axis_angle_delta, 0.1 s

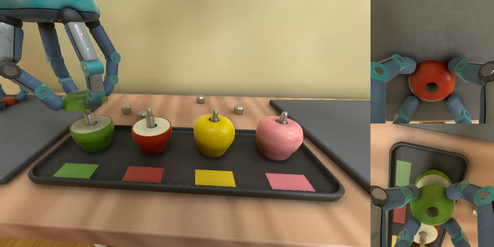R 362 119 87, -1 -1 -100, 77 -64 0, 43, tips 0 -28 123, 29 0 123, 0 29 123, -28 0 123. L 507 387 25, 1 -1 -100, -77 -64 0, 51, tips 0 32 124, 32 0 124, 0 -33 123, -33 0 123. Base. Head -2 30. Camera 168 -3 154, 86 -3 -50, -3 -100 0

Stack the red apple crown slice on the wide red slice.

right position: 0.0 0.0 -1.3; rotation: 0.75 -0.60 0.29 0.1; gripper: 2.9; thumb: 0.0 0.4 -0.1; index: -0.7 0.0 -0.2; middle: 0.0 -0.7 -0.2; ring: 0.7 0.0 -0.2
left position: 0.0 0.0 -0.2; rotation: -0.92 -0.06 -0.40 0.1; gripper: 3.1; thumb: 0.0 -0.6 0.0; index: -0.6 0.0 0.0; middle: 0.0 0.5 0.0; ring: 0.5 0.0 0.0
head: 0.1 -0.1
